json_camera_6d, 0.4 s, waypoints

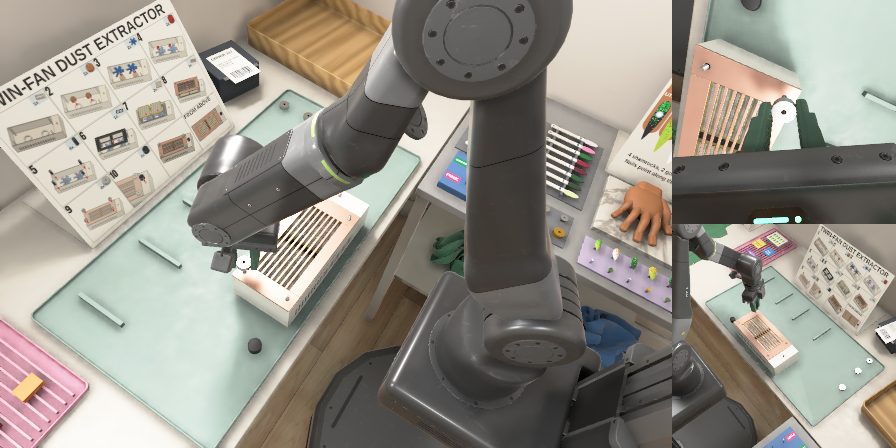R -153 61 763, -12 56 82, -99 -10 -7, 24. Base. Camera 790, 12 -57 -82
{"arm": {"position": [-0.153, 0.061, 0.763], "rotation": [-0.043, 0.820, -0.571, -0.992, -0.104, -0.074], "gripper": 0.024}, "base": [0.000, 0.000, 0.000]}

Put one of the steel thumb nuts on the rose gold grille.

{"arm": {"position": [-0.155, 0.072, 0.780], "rotation": [-0.044, 0.820, -0.570, -0.992, -0.106, -0.076], "gripper": 0.010}, "base": [0.000, 0.000, 0.000]}
